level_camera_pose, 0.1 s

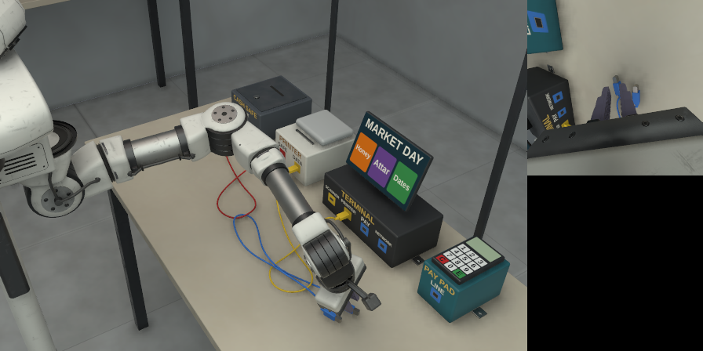R 173 958 816, 30 91 30, -51 42 -75, 17. Base. Camera 1006, 0 61 79, 100 0 0
R543740454530591530449542425017 B500500500

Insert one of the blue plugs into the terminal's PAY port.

hold
